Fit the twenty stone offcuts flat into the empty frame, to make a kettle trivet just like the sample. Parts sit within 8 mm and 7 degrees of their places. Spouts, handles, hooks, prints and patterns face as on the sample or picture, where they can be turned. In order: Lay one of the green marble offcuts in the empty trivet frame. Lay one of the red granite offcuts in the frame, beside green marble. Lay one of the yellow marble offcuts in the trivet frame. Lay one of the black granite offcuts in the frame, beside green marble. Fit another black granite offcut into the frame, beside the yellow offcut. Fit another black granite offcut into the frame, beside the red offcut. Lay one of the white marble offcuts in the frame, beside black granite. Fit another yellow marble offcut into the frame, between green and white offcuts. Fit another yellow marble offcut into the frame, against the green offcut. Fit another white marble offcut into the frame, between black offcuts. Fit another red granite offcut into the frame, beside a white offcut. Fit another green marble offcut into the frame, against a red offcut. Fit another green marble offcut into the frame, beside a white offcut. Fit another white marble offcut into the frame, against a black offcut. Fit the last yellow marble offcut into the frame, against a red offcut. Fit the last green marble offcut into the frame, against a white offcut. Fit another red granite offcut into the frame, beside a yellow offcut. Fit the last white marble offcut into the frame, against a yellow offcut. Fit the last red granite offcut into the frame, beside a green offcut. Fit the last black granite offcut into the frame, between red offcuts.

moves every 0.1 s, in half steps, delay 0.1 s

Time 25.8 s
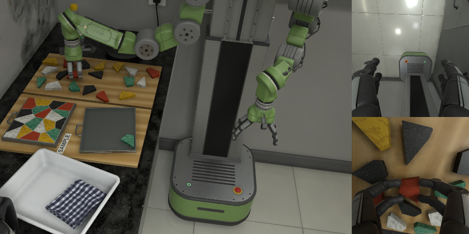C541 R412738585500600500519500402032t519476630i518524630m482523630r482478631e487695583 L589736500500600500401500511126t518574647i518426647m482426647r482574647e625692566

R501482502
R504476500
R509472491
R512472480m500496499
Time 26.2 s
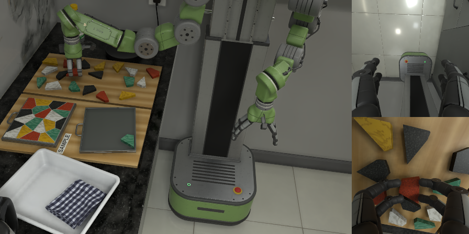C541 R413734585499600500519500402032t519476630i518524631m482523630r482478631e487694584 L589736500500600500401500511126t518574647i518426647m482426647r482574647e625692566

R520472461t500503499i500495498
R528476443500502500500i500494498m500495498r500505498
R538484421
R547490405499504498500
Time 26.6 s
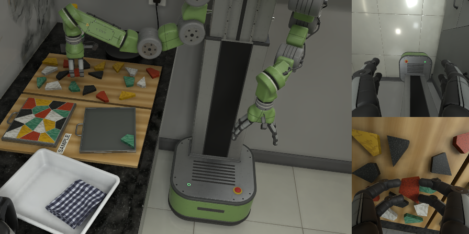C541 R417729575499600500518500402032t519476630i518524631m482523630r482478631e489692580 L589736500500600500401500511126t518574647i518426647m482426647r482574647e625692566

R552494393499504498500
R556498386499504498500
R556500384499504498500
R556498384499504498500
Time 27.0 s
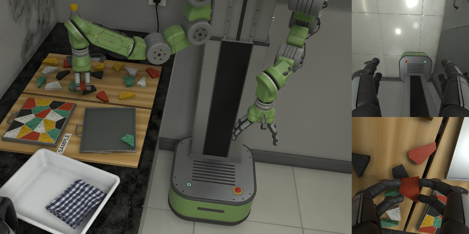C541 R430729548500600501515501401032t519476630i518523631m482523630r482478631e498694571 L589736500500600500401500511126t518574647i518426647m482426647r482574647e625692566

R556498384498504501500
R556498384498504501500
R556498384497504499500
R555498385497504499500
